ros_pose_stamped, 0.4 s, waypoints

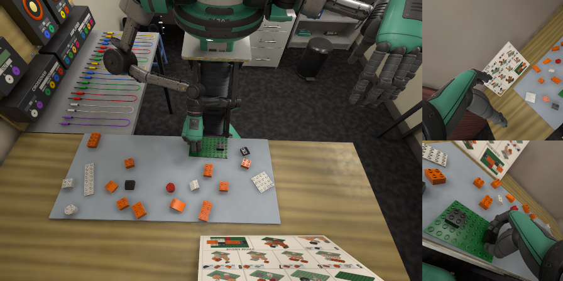R 358 -65 34, 0 -2 -100, 100 -5 0, 29, tips 14 22 124, 24 66 125, 7 67 125, -10 43 56, -22 41 51. L 458 261 486, 0 0 -100, -97 25 0, 96, tips 15 12 123, 21 -106 124, 4 -106 125, -13 -107 122, -28 -104 102. Base. Camera 773 -18 739, -53 1 -85, -3 100 3
right_pose: {position: {x: 0.3579, y: -0.0645, z: 0.0339}, orientation: {x: 0.726, y: 0.688, z: -0.005, w: 0.008}}
right_gripper: {position: 0.0295}
right_thumb: {thumb_x: 0.0143, thumb_y: 0.0218, thumb_z: 0.1244}
right_index: {index_x: 0.0244, index_y: 0.0660, index_z: 0.1254}
right_middle: {middle_x: 0.0067, middle_y: 0.0666, middle_z: 0.1248}
right_ring: {ring_x: -0.0099, ring_y: 0.0426, ring_z: 0.0562}
right_little: {little_x: -0.0216, little_y: 0.0414, little_z: 0.0513}
left_pose: {position: {x: 0.4583, y: 0.2614, z: 0.4857}, orientation: {x: 0.611, y: -0.792, z: 0.001, w: 0.001}}
left_gripper: {position: 0.0960}
left_thumb: {thumb_x: 0.0151, thumb_y: 0.0120, thumb_z: 0.1231}
left_index: {index_x: 0.0211, index_y: -0.1057, index_z: 0.1242}
left_middle: {middle_x: 0.0040, middle_y: -0.1062, middle_z: 0.1253}
left_ring: {ring_x: -0.0125, ring_y: -0.1069, ring_z: 0.1216}
left_little: {little_x: -0.0281, little_y: -0.1044, little_z: 0.1022}
base: {forward: 0.0000, left: 0.0000, turn_left: 0.000}

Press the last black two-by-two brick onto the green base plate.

right_pose: {position: {x: 0.3600, y: -0.0696, z: 0.0560}, orientation: {x: 0.728, y: 0.685, z: -0.006, w: 0.008}}
right_gripper: {position: 0.0437}
right_thumb: {thumb_x: 0.0153, thumb_y: 0.0154, thumb_z: 0.1244}
right_index: {index_x: 0.0244, index_y: 0.0762, index_z: 0.1254}
right_middle: {middle_x: 0.0068, middle_y: 0.0758, middle_z: 0.1249}
right_ring: {ring_x: -0.0099, ring_y: 0.0416, ring_z: 0.0602}
right_little: {little_x: -0.0216, little_y: 0.0404, little_z: 0.0553}
left_pose: {position: {x: 0.4580, y: 0.2614, z: 0.4859}, orientation: {x: 0.610, y: -0.792, z: 0.001, w: 0.001}}
base: {forward: -0.0001, left: 0.0000, turn_left: 0.000}
